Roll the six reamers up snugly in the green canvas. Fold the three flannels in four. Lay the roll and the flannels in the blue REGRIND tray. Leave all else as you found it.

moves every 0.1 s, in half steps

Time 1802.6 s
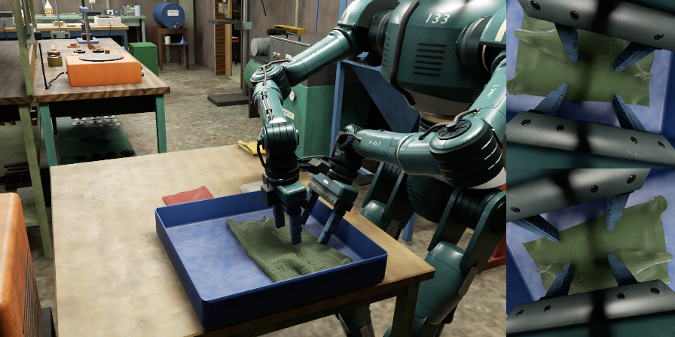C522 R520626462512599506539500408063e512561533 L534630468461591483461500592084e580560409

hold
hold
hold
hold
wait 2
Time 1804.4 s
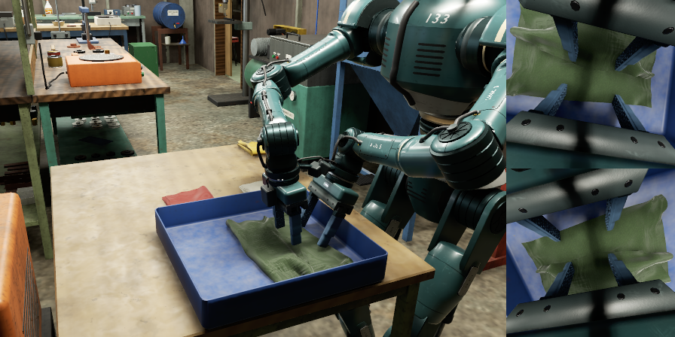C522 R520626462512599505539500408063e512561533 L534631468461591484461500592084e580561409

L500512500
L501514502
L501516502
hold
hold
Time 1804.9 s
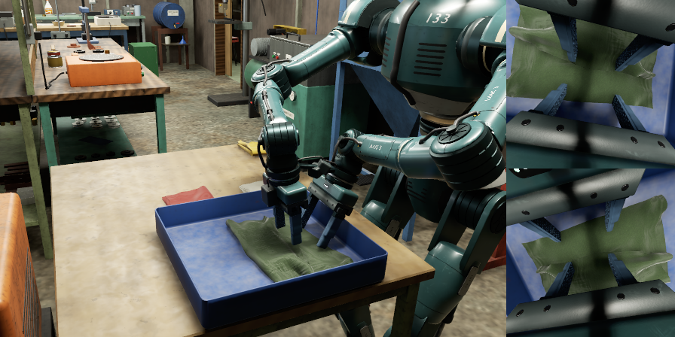C522 R520626462512599505539500408063e512561533 L534632468460590483461500592084e580562410

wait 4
R500500500499500498500
R503502501501500497500
R504504503502500495500
R506506504502500495500
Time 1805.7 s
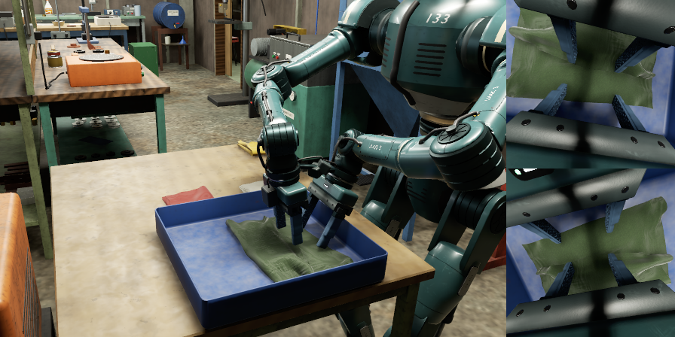C522 R520627463514599506539500408063e512562533 L534632468460590483461500592084e580562410

R506506504502500495500
R505508502
R502508499
R500508500
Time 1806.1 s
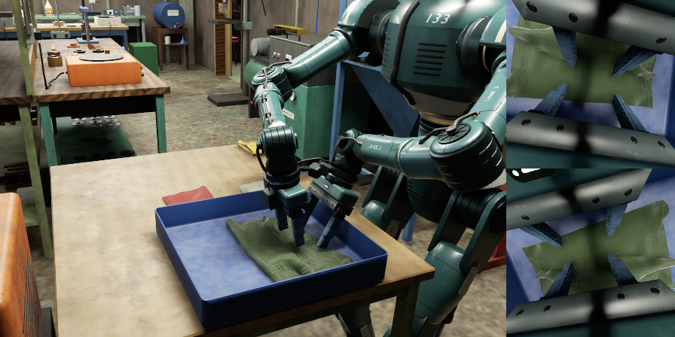C522 R521628463516598507539500408063e513563533 L534632468460590483461500592084e580562410

R498506501
R498506501
R497508499
R499508498
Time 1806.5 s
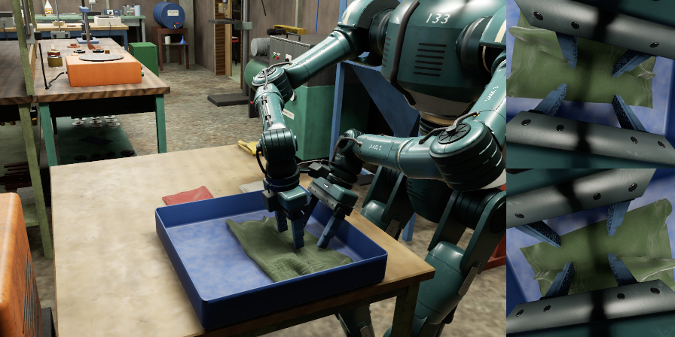C522 R521629463516598507539500408063e513563533 L534632468460590483461500592084e580562410

R500506500
R500506500
R497508499
R499508498
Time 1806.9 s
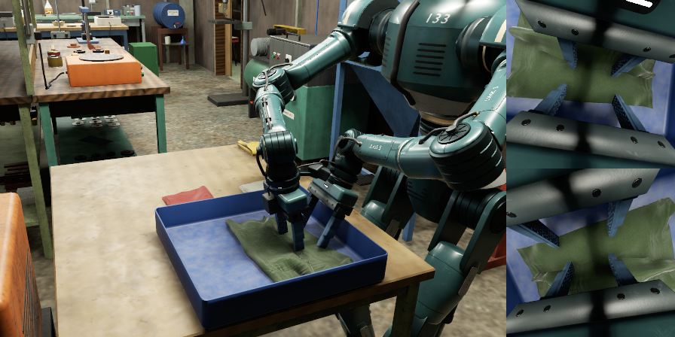C522 R521630463516598507539500408063e513564533 L534632468460590483461500592084e580562410

R500506500
R500504500
R497504499
L502514499
R500500500 L500500500500500500500
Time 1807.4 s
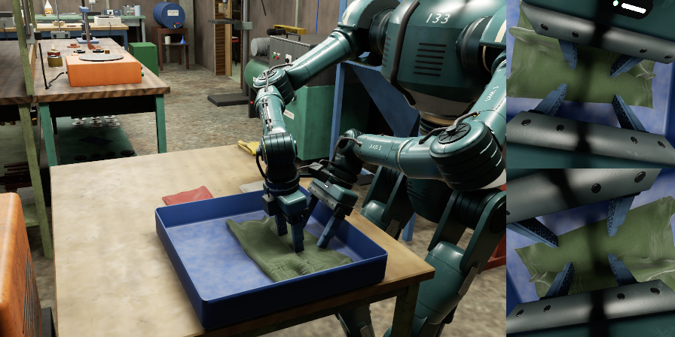C522 R521631463516598507539500408063e514564533 L534632468460590483461500592084e580562410

hold
L497502499
hold
hold
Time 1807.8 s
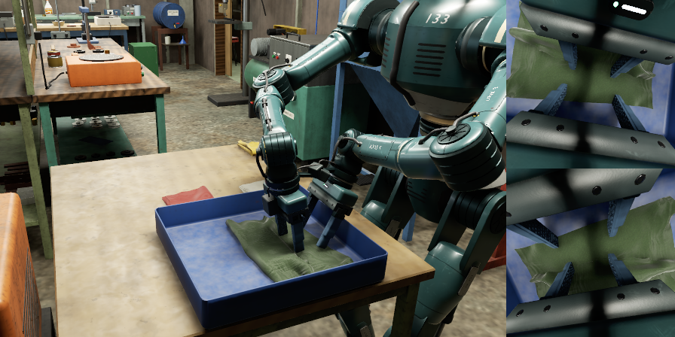C522 R521631463516598507539500408063e513564533 L534632468460590483461500592084e580562410

hold
R500502500
L500502500
L500506500
L500510500
L500514500
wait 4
R497502499
hold
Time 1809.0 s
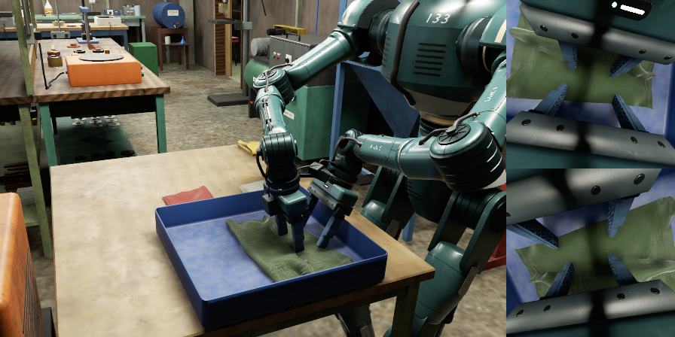C522 R521631463516598507539500408063e514564533 L534632468459590483461500592084e580562410

R495500498
R492500497
R491500496
R491500496
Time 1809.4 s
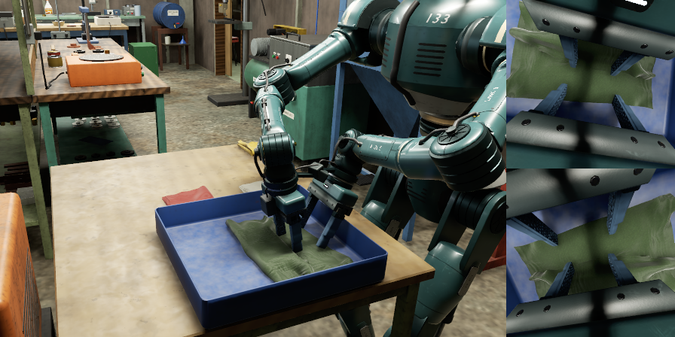C522 R520631463516598507539500408063e514564533 L534632468459590483461500592084e580562410

R492500497
R494500496499498503500
R492500497
R491500496499500503500
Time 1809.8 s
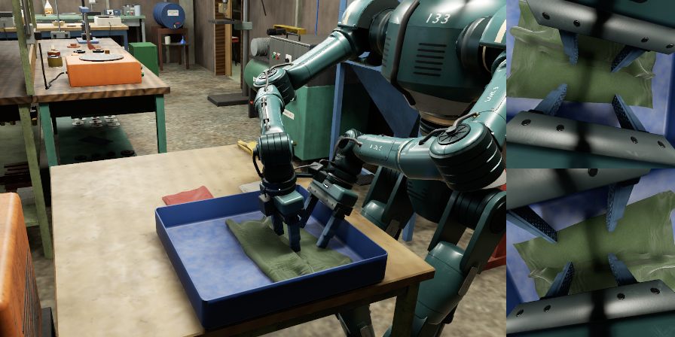C522 R519631462515599507540500408063e514563532 L534632468459590483461500592084e580562410

R491502496
R491502496499500503500
R491502496
R492500497499500503500
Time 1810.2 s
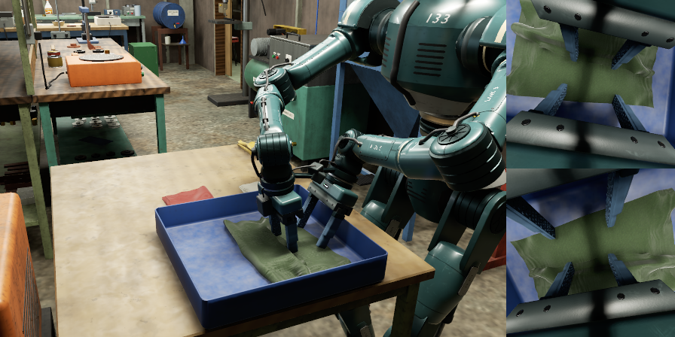C522 R518631462514599506539500408063e514563531 L534632468459590483461500592084e580562410

R492500497
R490502498499500503500
R489502496
R491502496499500503500
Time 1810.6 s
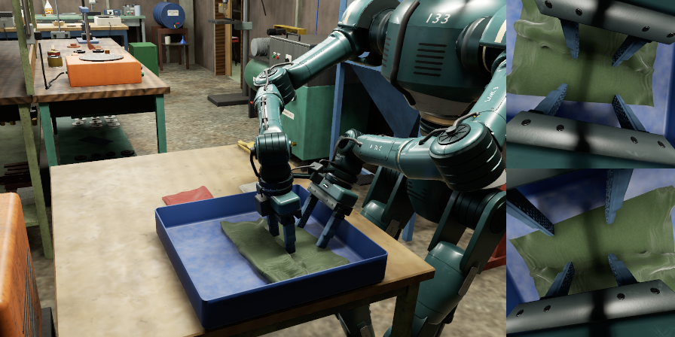C522 R517631461513599506540500408063e514563531 L534632468459590483461500592084e580562410

R492502497 L502516499
R493502499
hold
hold
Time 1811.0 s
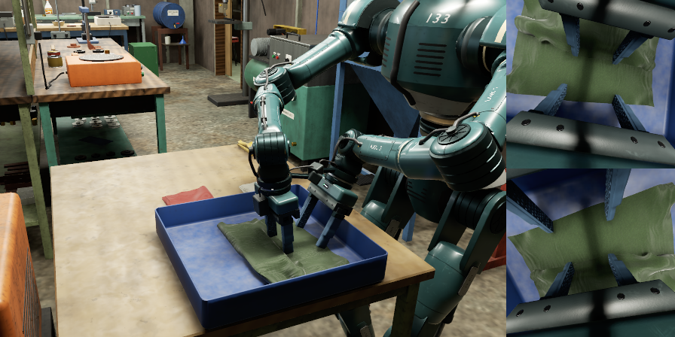C522 R515631461512599505540500408063e514563531 L534632468459590483461500592084e580562410

hold
hold
R497502499
R495502498
R495504498499500503500
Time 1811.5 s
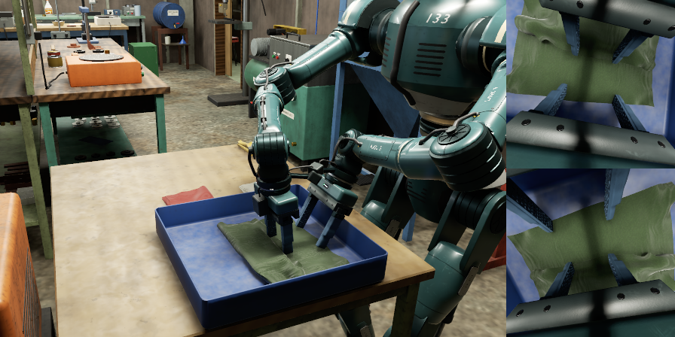C522 R515631461512599505540500408063e514563531 L533632468459590483461500592084e580562410

R492504497
R492504497499502503500
R492502497
R492504497
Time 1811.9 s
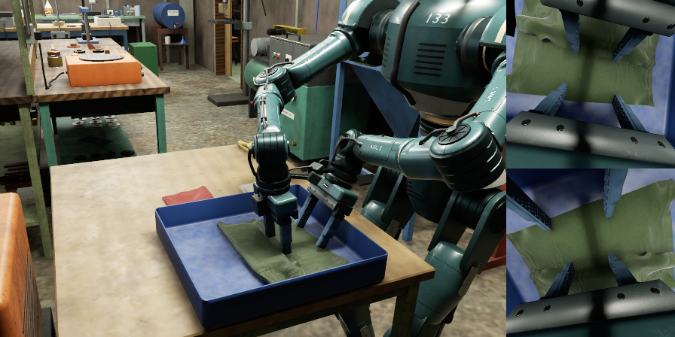C522 R514631460510599504539500408063e514562531 L533632468459589483462500592084e580562410

R490504498499500503500
R490502498
R490502498
R491504496499502503500
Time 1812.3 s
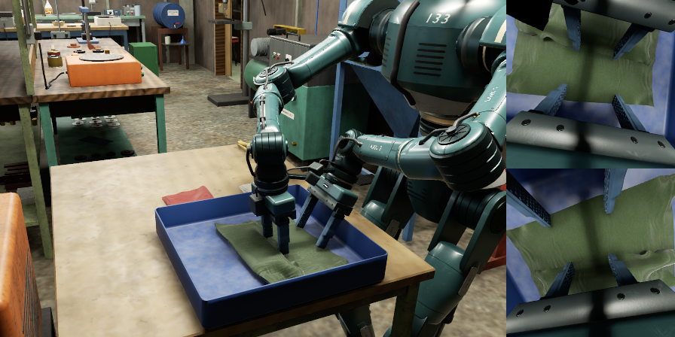C522 R513631460509599504539500408063e514562531 L533632468459589483462500592084e580562410

R491504496
R492504497
R492502497499500503500
R491504496
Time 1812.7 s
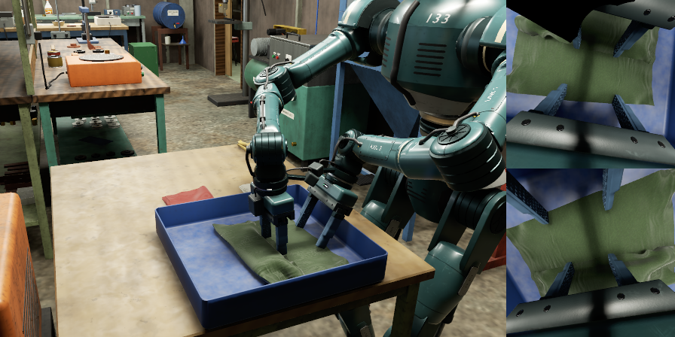C522 R512631459508600503539500408063e514562530 L533632468459589483461500592084e580562410

R491504496
R491504496499500503500
R489504496
hold
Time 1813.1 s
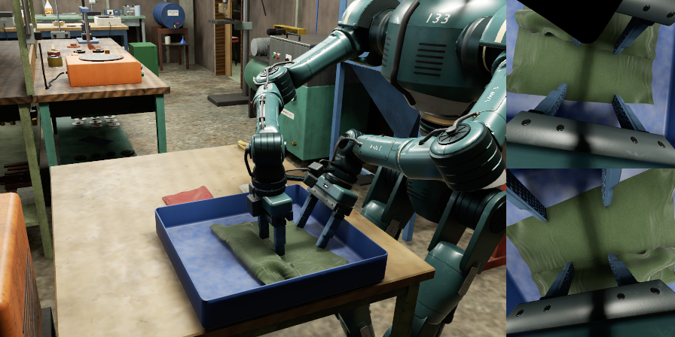C522 R511631459507600503539500408063e514562530 L533632468459589483461500592084e580562410

R492504497498500501500
hold
hold
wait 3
R495504498
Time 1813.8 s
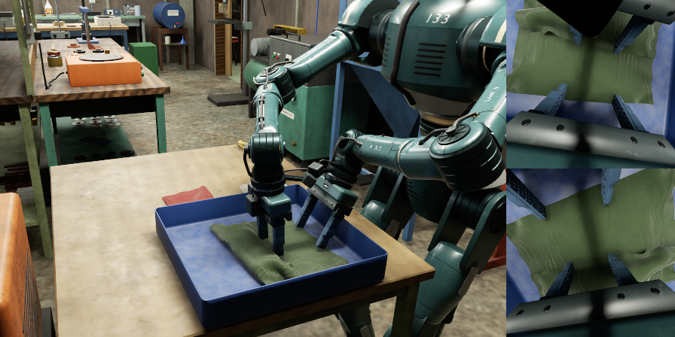C522 R510631458506600503539500408063e514562530 L533632468459589483461500592084e580562410

R493504499499500503500
R490502498
R489504496
R487504496
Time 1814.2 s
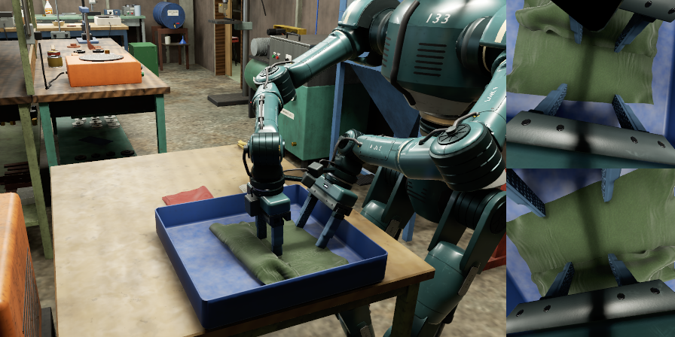C522 R509631458506600502539500408063e514562530 L533632468459589483461500592084e580562410

R489504496
R489504496499500503500
R487504497
R487504496
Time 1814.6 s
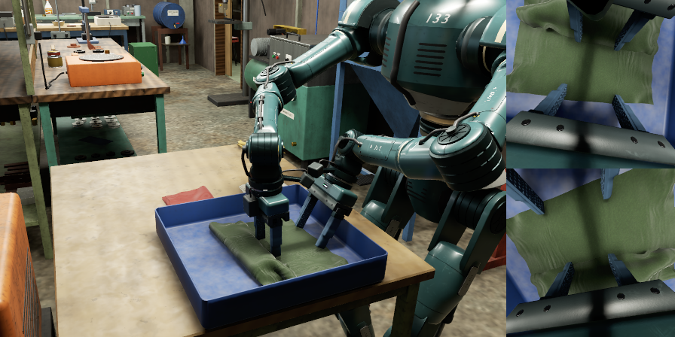C522 R509631458505600502539500408063e514561529 L533632468459589482461500592084e580562410

R485504496499502503500
R485506496
R486506498
R485506496500500504500
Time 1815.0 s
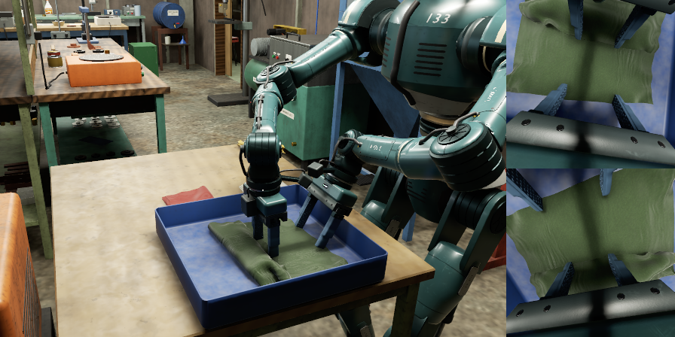C522 R507631457505600502539500408063e514561528 L533632467458589482461500592084e580562410

R485506496
R486506498
R488506499499502503500
R490506498
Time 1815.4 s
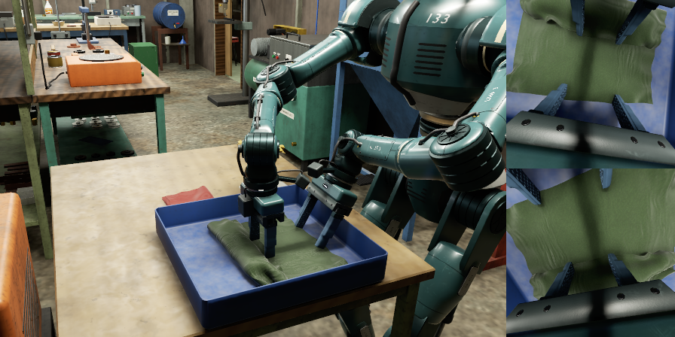C522 R505631457503600501539500408063e515561528 L533632467458589482461500592084e580562410

hold
hold
hold
hold
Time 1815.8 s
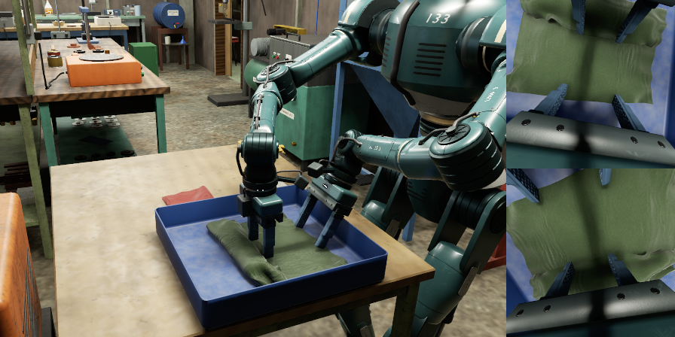C522 R505631456503600501539500408063e515561528 L533632467458589482461500592084e580562410

hold
hold
hold
hold
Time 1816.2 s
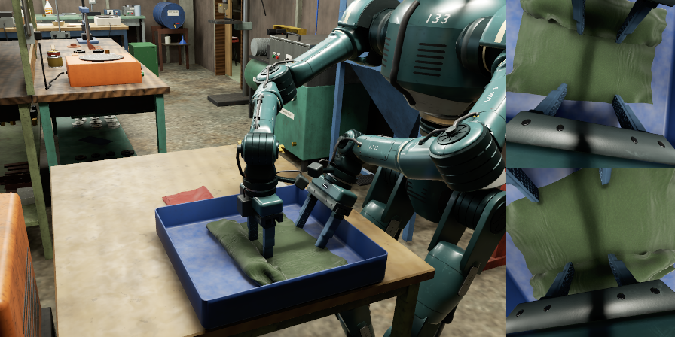C522 R505631456503600501539500408063e515561528 L533632467458589482461500592084e580562410

hold
hold
hold
hold
